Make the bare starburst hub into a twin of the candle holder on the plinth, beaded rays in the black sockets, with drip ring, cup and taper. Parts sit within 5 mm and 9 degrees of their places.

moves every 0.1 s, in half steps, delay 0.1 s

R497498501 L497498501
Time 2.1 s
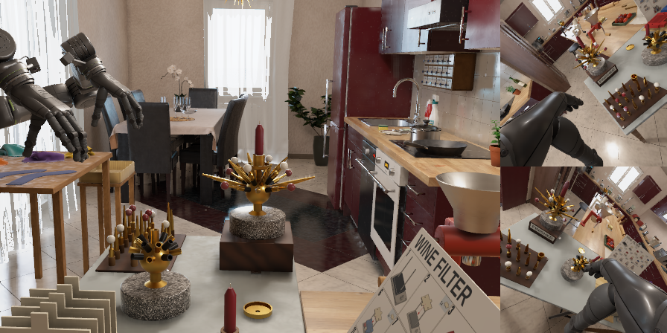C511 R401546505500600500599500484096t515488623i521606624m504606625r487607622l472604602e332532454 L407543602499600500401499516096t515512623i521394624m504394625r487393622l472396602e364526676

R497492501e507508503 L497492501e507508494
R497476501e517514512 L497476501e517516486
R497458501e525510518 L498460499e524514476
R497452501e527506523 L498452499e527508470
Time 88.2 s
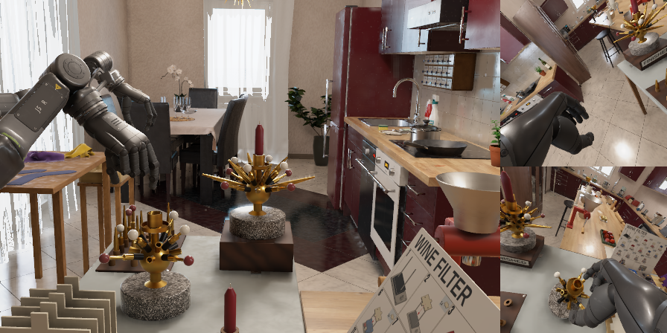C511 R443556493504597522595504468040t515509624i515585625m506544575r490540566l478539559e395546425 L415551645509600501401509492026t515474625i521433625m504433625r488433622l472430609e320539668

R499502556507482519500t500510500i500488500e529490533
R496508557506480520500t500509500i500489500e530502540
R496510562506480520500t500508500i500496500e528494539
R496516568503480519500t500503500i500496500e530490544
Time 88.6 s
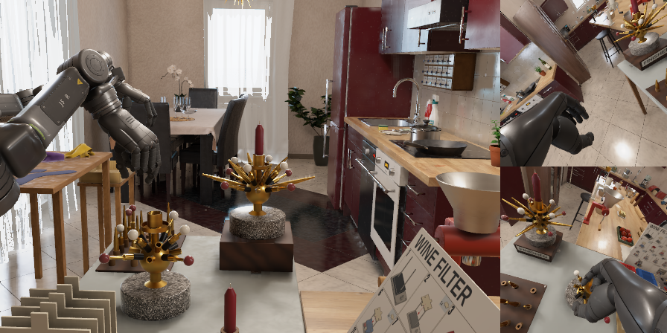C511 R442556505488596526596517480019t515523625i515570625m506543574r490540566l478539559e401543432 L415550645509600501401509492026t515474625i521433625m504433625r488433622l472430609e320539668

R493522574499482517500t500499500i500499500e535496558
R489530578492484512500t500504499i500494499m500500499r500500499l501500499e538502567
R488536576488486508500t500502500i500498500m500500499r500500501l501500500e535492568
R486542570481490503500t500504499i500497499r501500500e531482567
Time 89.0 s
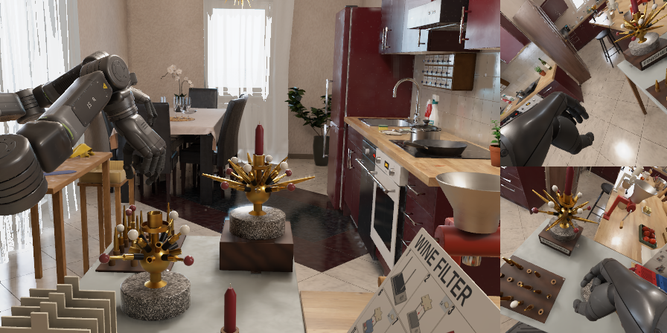C511 R440561520473594523595529492014t515526624i515566625m506543574r490540566l479539559e408542443 L415551645509600501401509492026t515474625i521433625m504433625r488433622l472430609e320538668

R483548562477492498500t500500501i500501500m500500501r500500501e528476565
R481550551475496493500t500500501e523476561
R483548538474498488500t500499500e518482557
R485546528475500487500e515482555
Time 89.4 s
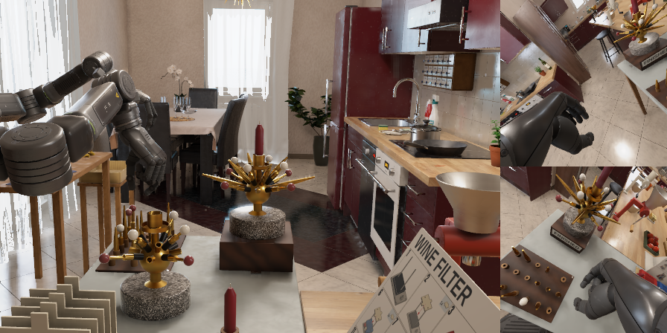C511 R438571533472596506596528493011t515528625i516565625m506543574r490540566l479539559e413538456 L415551645509600501401509492026t515474625i521433625m504433625r488433622l472430609e320538668

R486546520475500487500e512476547
R485544513475500487500e510474551
R485542509473502486500e508470550
R487540505474502484500e507474553
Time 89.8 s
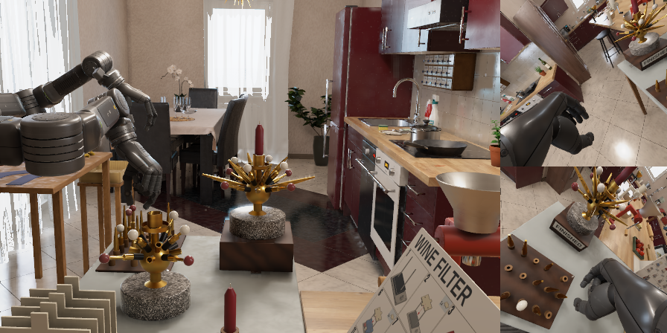C511 R435580537481598489598518489011t515528624i516565625m506543574r490540566l479539560e416534466 L415551645509600501401509492026t515474625i521433625m504433625r488433622l472430609e320539668

R488542501476502485500e505474553
R486552498478502486500e503480547
R487554494482502487500e501482547
R489554491486502492500e500490539
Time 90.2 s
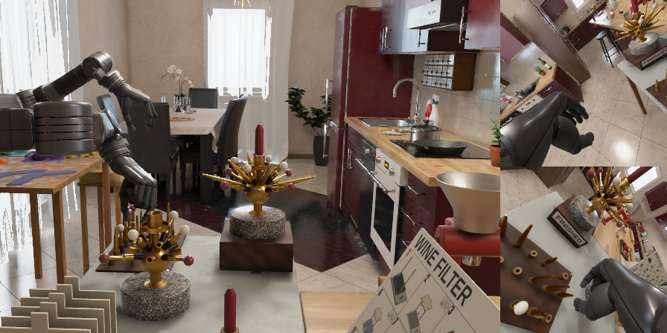C511 R433590537491596472599505486011t515528624i516565625m506543574r490540566l479539560e417529476 L415551645509600501401509492026t515474625i521433625m504433625r488433622l472430609e320539668

R493550490494502495500e500504524
R496540494
R497530497500500500500
R499516497
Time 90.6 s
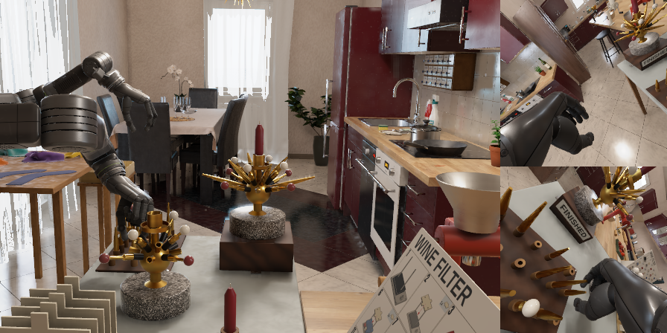C511 R432600536495594466599500484011t515528624i516565625m506543574r490540566l479539560e417529481 L415551645509600501401509492026t515474625i521433625m504433625r488433622l472430609e320538668

hold
hold
hold
hold
hold
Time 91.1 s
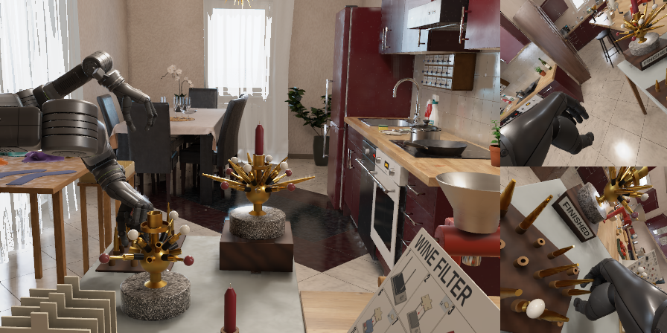C511 R432602536494594466599500484011t515528624i516565625m506543574r490540566l479539560e417530482 L415550645509600501401509492026t515474625i521433625m504433625r488433622l472430609e320538668

R497498497
hold
R497498497
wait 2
R500498496t500505500i500497500
R500498496500498500500
R500498496500500500500
R499498497t500504500i500497500
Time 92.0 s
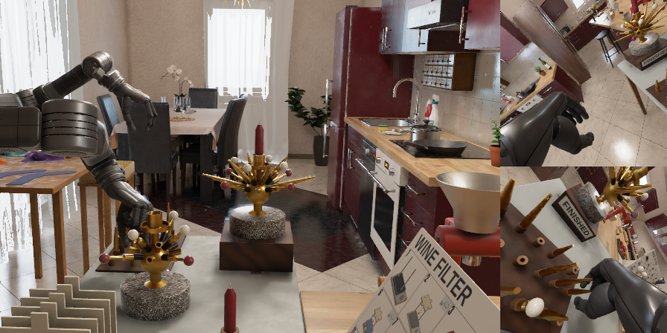C511 R432602536494594466599500485007t515531624i516563625m506543574r490540566l479539560e417530481 L415551645509600501401509492026t515474625i521433625m504433625r488433622l472430609e320538668

hold
Rt500504500i500497500
Rt500504500i500497500
Rt500504500i500497500
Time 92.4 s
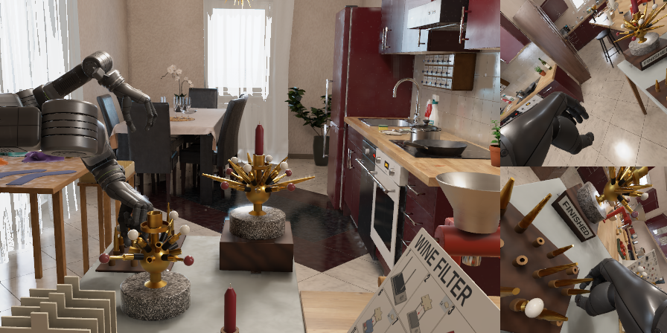C511 R432602536494594466599500484002t515536624i516560625m506543574r490540566l479539560e417530481 L415550645509600501401509492026t515474625i521433625m504433625r488433622l472430609e320538668

Rt500500499i500499500
Rt500504498i500496498m500500498r500500499l500500499
Rt501507498i501493498m500500497r500500497l500500497
Rm500500497
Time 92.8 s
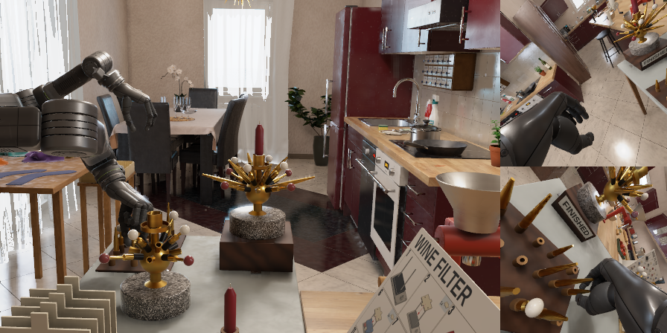C511 R432602536494594466599500484000t515537624i516559625m506543574r490540566l479539559e417530481 L415550645509600501401509492026t515474625i521433625m504433625r488433622l472430609e320538668

Rm500500497r500500497l501500497
R499496497t500507498m500500497r500500497
R499484497m500500497r500500497l500500498
R499468497m500500497r500500497l500500498
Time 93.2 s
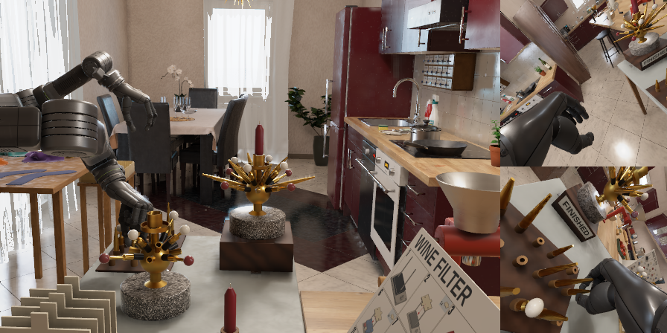C511 R432602536494594466599500484000t515538624i516559625m506544570r490540562l479540556e417530481 L415550645509600501401509492026t515474625i521433625m504433625r488433622l472430609e320538668

R499448497e496446500
R501430494t501507498m500500497r500501498l500501498e493432497
R503410484503496499500e490430474
R506400472509490500500i501493498m500500497r500501498l500501498e488444440
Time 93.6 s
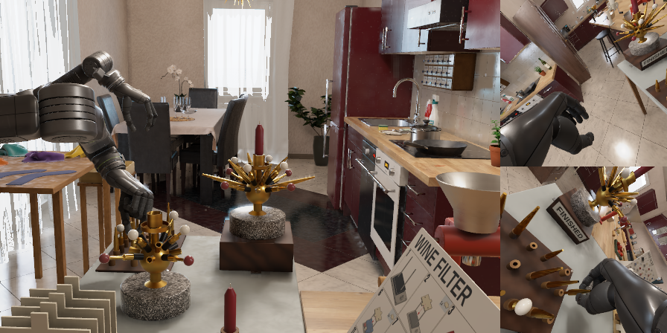C511 R432593535495594466599500484000t515538624i516559625m506544567r490540559l479540553e416522481 L415551645509600501401509492026t515474625i521433625m504433625r488433622l472430609e320539668

R512396459517482501500e480446408
R516400450523478504500e471456384
R520400441528478506500m500501499r499502499l500501500
R522404436529480509500
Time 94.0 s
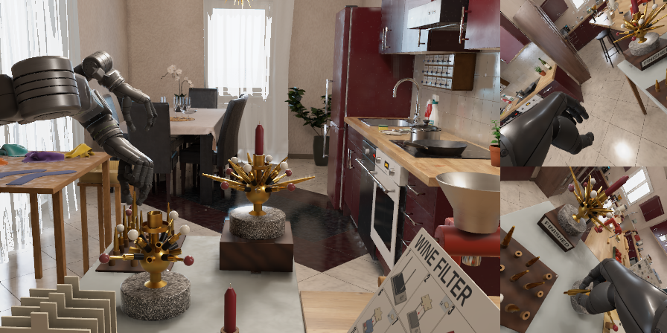C511 R435573529497597475600502495000t515538624i516559625m506544564r490541557l478541552e412511464 L415551645509600501401509492026t515474625i521433625m504433625r488433622l472430609e320538668

R528410429530486511500
R531416422530492511500
R534428414531498514500
R537438407530504516500
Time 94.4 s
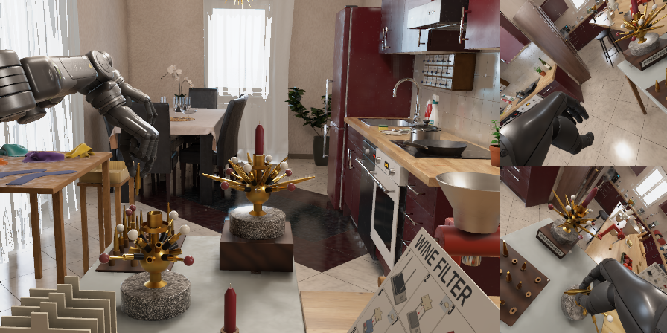C511 R440555516492600496599509507000t515538624i516559625m506545563r490542557l478542552e402511439 L415550645509600501401509492026t515474625i521433625m504433625r488433622l472430609e320538668

R542454403530510520500
R543472401528512521500
R542494403527516523500
R541510404523518521500
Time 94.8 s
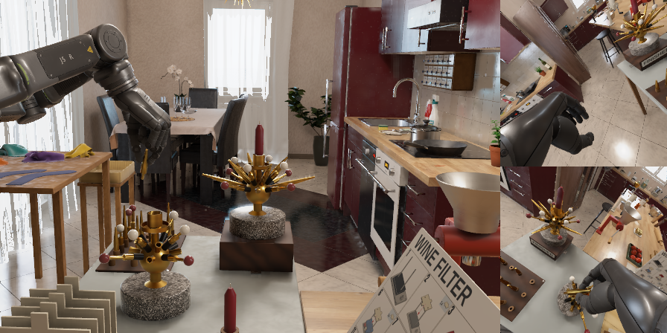C511 R448546498479596517598520505000t515538624i516559625m506545563r490542557l478542552e393516424 L415550645509600501401509492026t515474625i521433625m504433625r488433622l472430609e320539668

R539532408518516519500
R538548410511512514500
R534566419506508507500
R528576434e479524479
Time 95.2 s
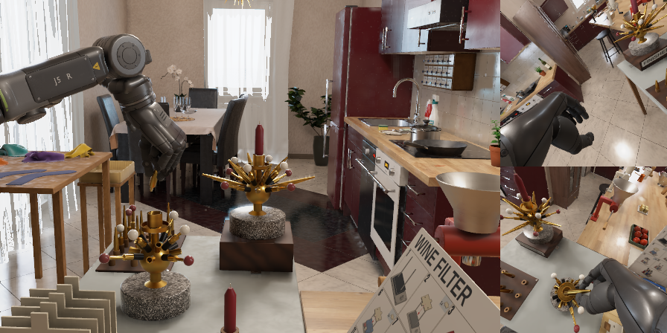C511 R456551480469590532594533498000t515538624i516559625m506545563r490542557l478542552e388522418 L415550645509600501401509492026t515474625i521433625m504433625r488433622l472430609e320539668

R519578454e486516487
R510570474
R502556496
R495540511
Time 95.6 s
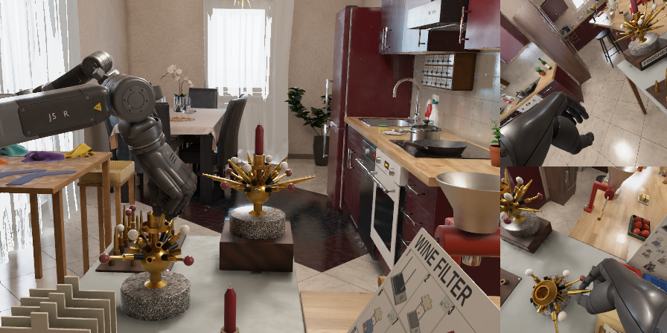C511 R460566470469589534594534497000t515538624i516559625m506545563r490542557l478542552e384527415 L415551645509600501401509492026t515474625i521433625m504433625r488433622l472430609e321539668

R495520511
hold
R497498501
hold
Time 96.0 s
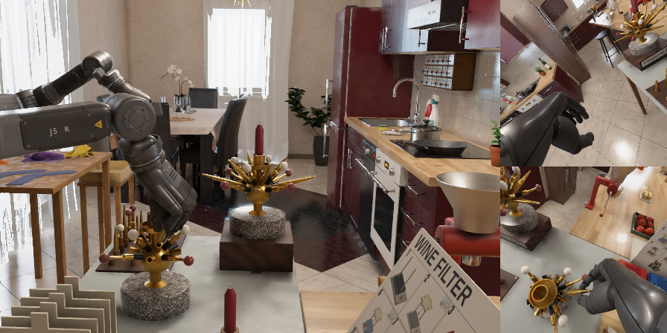C511 R460572471469589533594534497000t515538624i516559625m506545563r490542557l478542552e384528414 L415550645509600501401509492026t515474625i521433625m504433625r488433622l472430609e321539668

hold
hold
hold
R497496503
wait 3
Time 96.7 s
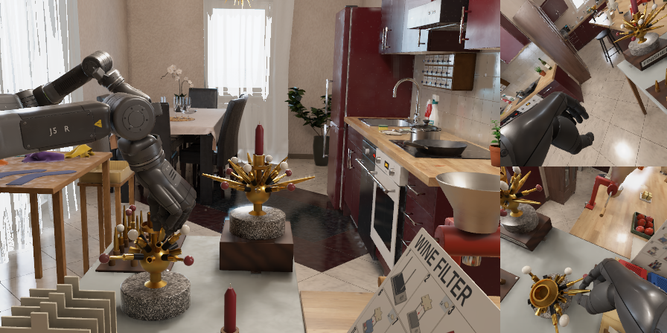C511 R460572471469589534594534497000t515538624i516559625m506545563r490542557l478542552e384528414 L415550645509600501401509492026t515474625i521433625m504433625r488433622l472430609e321539668

R496498500504502500500
R493500501508504497500
R493502501
R494502504503502499500
R495504506
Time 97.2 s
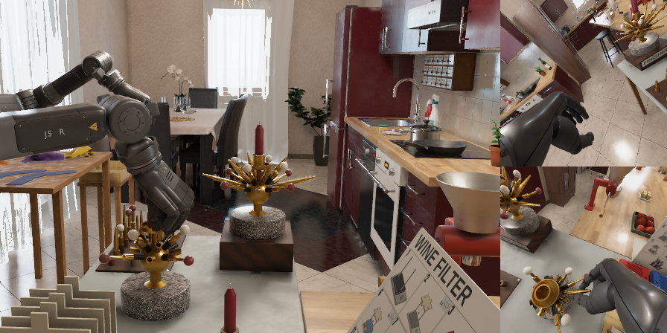C511 R459572472471588537595532496000t515538624i516559625m506545563r490542557l478542552e383529413 L415550645509600501401509492026t515474625i521433625m504433625r488433622l472430609e321539668

R496508509
R494512513
R493514515
R493516516
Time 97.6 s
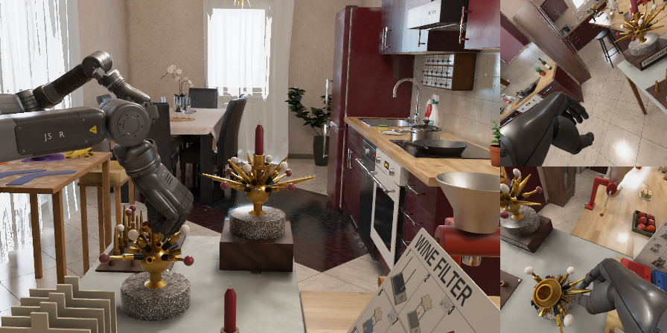C511 R459574473471588537594533496000t515538624i516559625m506545563r490542557l478542552e383529413 L415550645509600501401509492026t515474625i521433625m504433625r488433622l472430609e321539668

R493514515
R492510512t503506498
Rt502506498i501493497
Rt501503499i500496498m500499501r500500501l501499501
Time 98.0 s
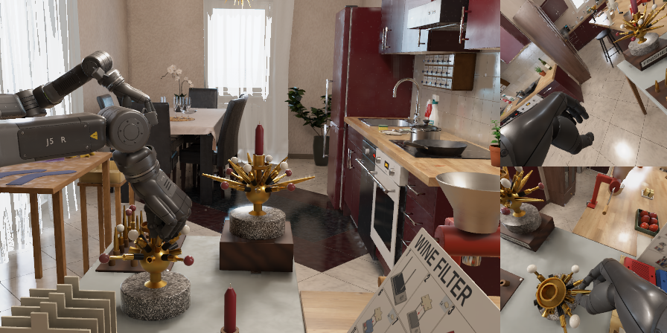C511 R458577475471588537594533496000t515537624i516560626m506545563r490542557l478542552e383530413 L415550645509600501401509492026t515474625i521433625m504433625r488433622l472430609e321539668

Rm500499503r500499502l501499502
Rr500499502
Rm500500503r500500502l500499502
hold
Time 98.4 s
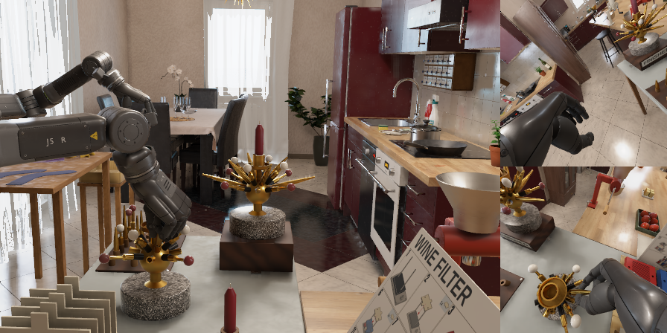C511 R458577476471588537594533496001t516536624i516560625m507544566r490542559l479541553e383530413 L415550645509600501401509492026t515474625i521433625m504433625r488433622l472430609e321539668

R498502504
R497506507
R494508508
R494506508t501505499i501495499
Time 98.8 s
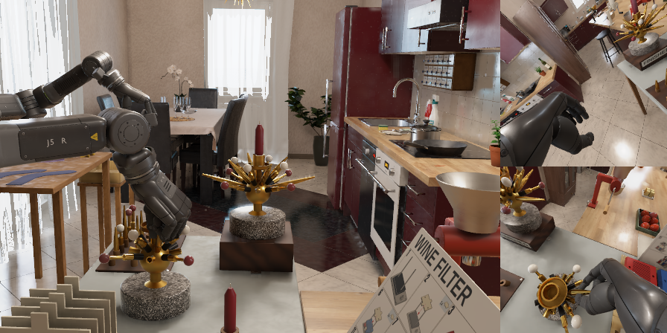C511 R458577476471588537594533496001t516536624i516560625m507544567r490542560l478540555e383530414 L415550645509600501401509492026t515474625i521433625m504433625r488433622l472430609e321539668

hold
Rt500504499
Rt500505499
Rt501506498i501494498m500500499l501500499
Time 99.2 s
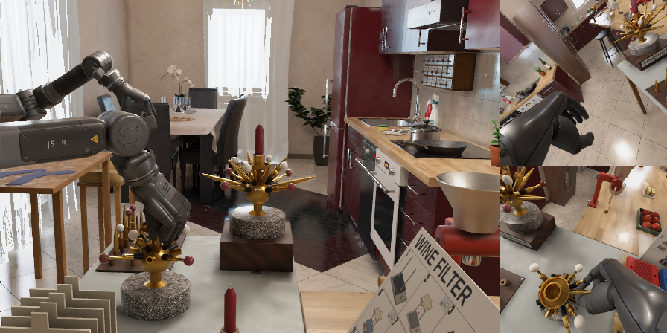C511 R457578477471588537594533496000t516536625i516560625m507544567r490542560l478540555e383530414 L415550645509600501401509492026t515474625i521433625m504433625r488433622l472430609e321539668

Rt501507498i501493498r500500499
Rt500503499i500497499
R497500501501498498500t500499500i500501500m500500501r500500501l500500501
Rr500500501
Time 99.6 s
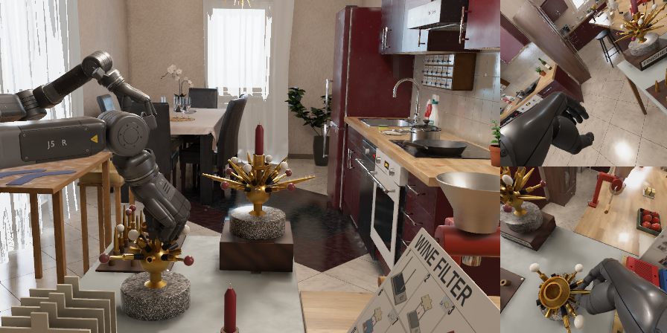C511 R457578477471588537594533496000t515537624i516560625m507544567r490542559l479540554e383530414 L415550645509600501401509492026t515474625i521433625m504433625r488433622l472430609e321539668

R497500501500500500500t500498500i500502500
Rt500498500i500502500
Rt500497500i499503500
R502490496t500494500i499505500m500500502r500500502l500500501
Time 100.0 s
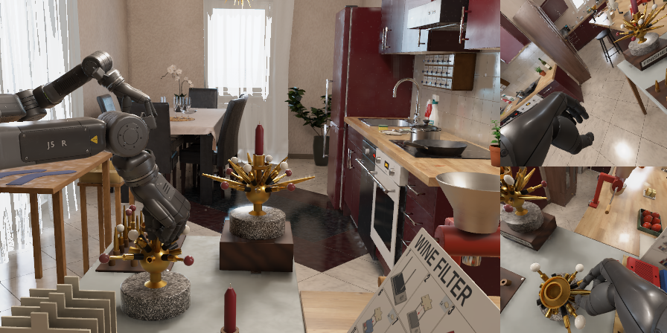C511 R457578477471588537594533496004t515534625i516562625m507544567r490542560l478540555e383530414 L415550645509600501401509492026t515474625i521433625m504433625r488433622l472430609e321539668

R504478491i499503500m500500503l500500502
R507462490i500501500m500500503r500500502
R504450495m500500502r500500502l500500502
R493440510499498497500m499500502r500500502
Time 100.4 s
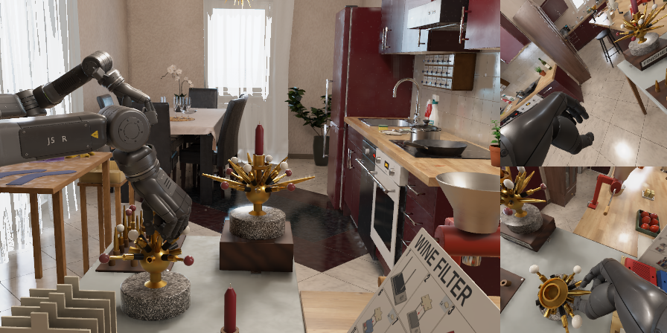C511 R458575476471588537594533496011t515529625i515566625m507544570r490542562l478540557e384530414 L415550645509600501401509492026t515474625i521433625m504433625r488433622l472430609e321539668

R479438532498492495500m499500502r500500502
R465442554498486490500m500500502l501500501
R453452571496478485500m500500502r500499501e503482503
R447466584494472480500m500500502r500499501e507480508
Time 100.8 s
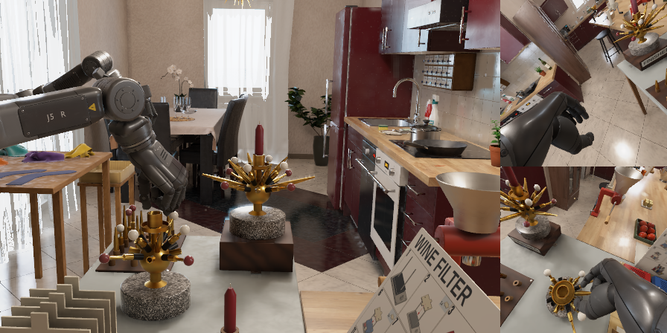C511 R455564481473590535596529500011t515529624i515566625m506544572r490542565l478540558e384527415 L415550645509600501401509492026t515474625i521433625m504433625r488433622l472430609e321539668

R445480589492470479500l500499501
R444498591489472480500r500499501
R443508593485474480500
R444520595481476478500
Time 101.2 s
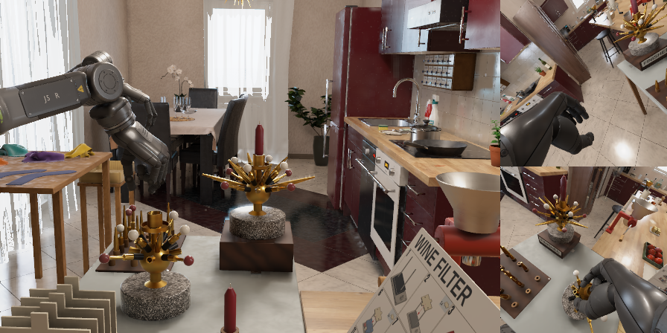C511 R445560498480595525597516518011t515529624i515566625m506544574r490540566l478539559e387524417 L415550645509600501401509492026t515474625i521433625m504433625r488433622l472430609e320538668

R444528595479478479500
R446538592476482480500e560480571
R449546589473484481500e565476589
R452552586471488482500
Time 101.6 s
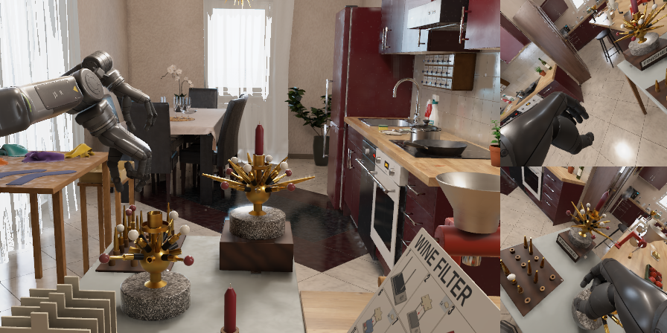C511 R434565517491599508595506531011t515529624i515566625m506544574r490540566l478539559e397521428 L415550645509600501401509492026t515474625i521433625m504433625r488433622l472430609e320538668

R455558581469492482500
R457562575469496482500
R460566570468498483500
R464570565471500487500
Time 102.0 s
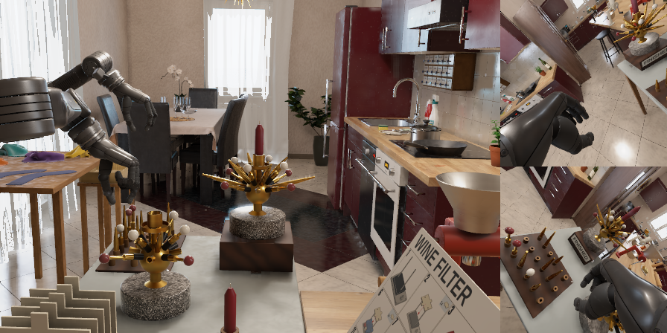C511 R426577533504599486593501536011t515529624i515566625m506544574r490540566l478539559e411519452 L415550645509600501401509492026t515474625i521433625m504433625r488433622l472430609e320538668

R467576558476500489500e524526632
R473576545484500493500e513532602
R483568528491500496500 Le500498500
R490556513
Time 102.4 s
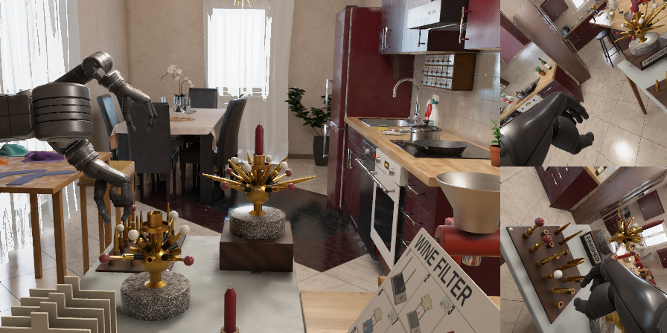C511 R420592544512594469593500536011t515529624i515566625m506544574r490540566l478539559e417524478 L415551646509600501401509492026t515474625i521433625m504433625r488433622l472430609e321539668

R497542503501500498500
R498530499
R498512499
R498500499
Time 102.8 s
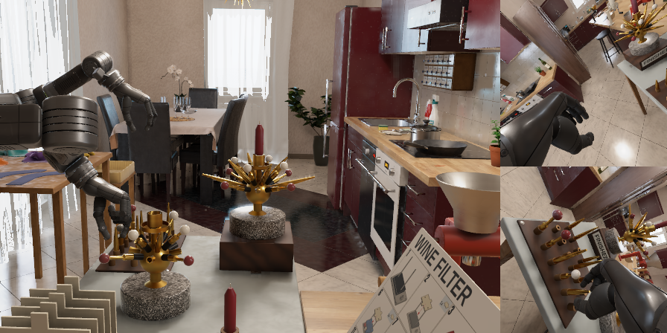C511 R419602546512594468593500536011t515529624i515566625m506544574r490540566l478539559e417529483 L415550645509600501401509492026t515474625i521433625m504433625r488433622l472430609e320538668

hold
hold
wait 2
R500498496
hold
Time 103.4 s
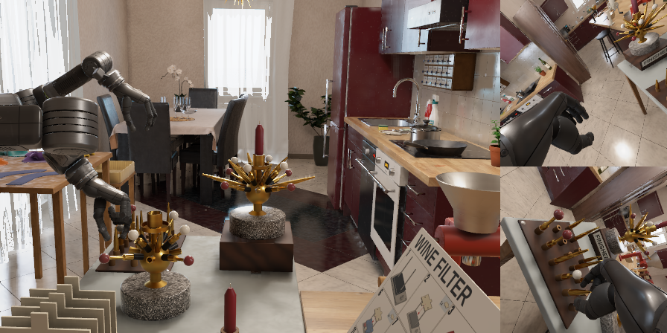C511 R419602546512594468593500536011t515529624i515566625m506544574r490540566l478539559e417530483 L415550645509600501401509492026t515474625i521433625m504433625r488433622l472430609e320538668

R498498495
hold
hold
hold
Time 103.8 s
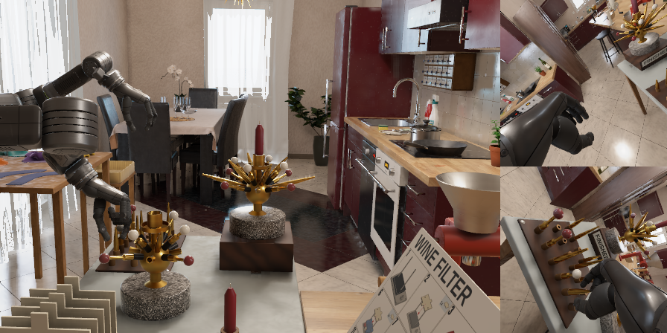C511 R419602546512594468593500536011t515529624i515566625m506544574r490540566l478539559e417529482 L415550645509600501401509492026t515474625i521433625m504433625r488433622l472430609e320538668

R501498498t500505500i500496500
R501500498
Rt500505500i500496500
R499498497500502500500t500505500i500495500
Rt500505500
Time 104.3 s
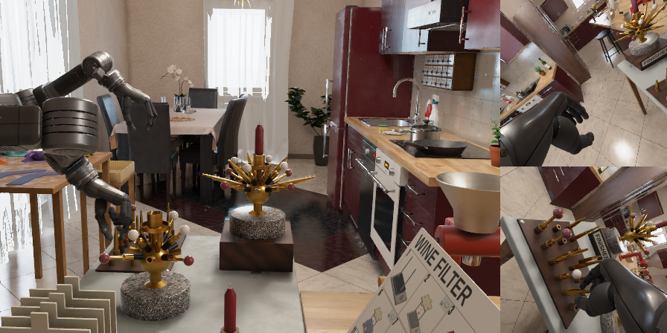C511 R419602546512594468593500536004t515534625i516562625m506544574r490540566l478539559e417530482 L415550645509600501401509492026t515474625i521433625m504433625r488433622l472430609e320538668

Rt500505500i501495500
Rt500501500i500499500
Rt501505498i501495498m500500499r500500499l501500499
Rt501508497i501492497m500500497r500500497l501500497
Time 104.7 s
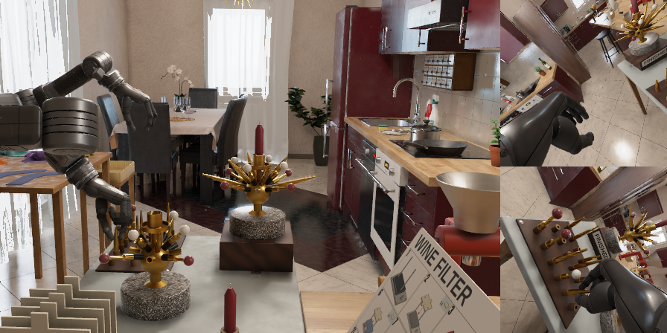C511 R419602546512594468594500535000t515536625i516559626m506544574r490540566l478539559e417530483 L415550645509600501401509492026t515474625i521433625m504433625r488433622l472430609e320538668

hold
Rt500508498i501492498m500500497r500500497l501500497
R499496497m500500497r500500497
R499486497m500500497r500500497l501501498
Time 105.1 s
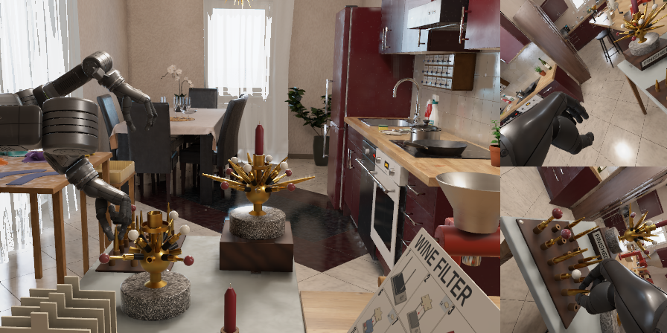C511 R419602546512594468594500535000t515537624i516558625m506544571r490540562l479539556e417530483 L415550645509600501401509492026t515474625i521433625m504433625r488433622l472430609e320538668

R499470497t501508497m500500497r500500497l500500498
R499450497
R500436496498500499500m500500497r500501498l500501498
R504422491492496499500
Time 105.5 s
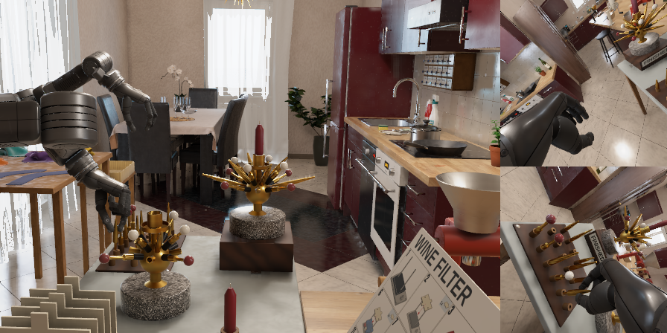C511 R419595546512594468594500535000t515537624i516558626m506544568r490540559l479539554e417527482 L415550645509600501401509492026t515474625i521433625m504433625r488433622l472430609e320538668

R510412487484490497500m500500497r500501498e490438498
R513414482476486494500e487432499
R515420481470482493500r499501499l500501499e486436502
R517428477468480492500e486444498
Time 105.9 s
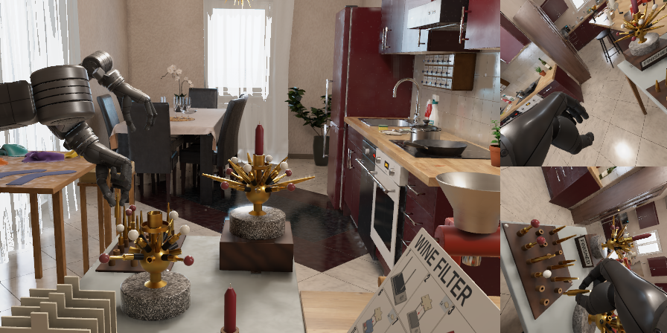C511 R422579543518589458591502542000t515537624i516558626m506544564r490541558l479541552e415515480 L415550645509600501401509492026t515474625i521433625m504433625r488433622l472430609e320538668

R521428472468480494500
R527434464468480494500r500502499
R530440459469482497500
R536450450469480497500
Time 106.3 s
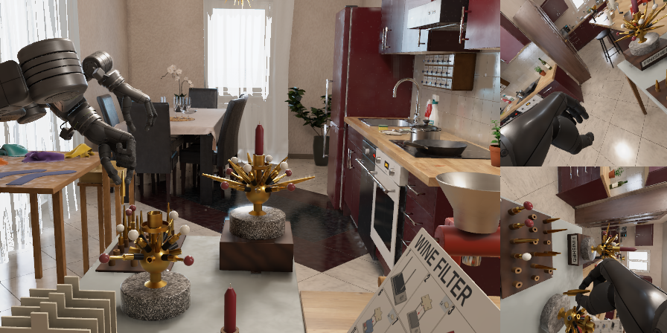C511 R427565537528576442584509553000t515537624i516558626m506544564r490542557l478542552e412505478 L415551645509600501401509492026t515474625i521433625m504433625r488433622l472430609e320538668

R538462445469480497500
R541484439468480499500
R540504435470480499500e490492454
R540526435469480501500
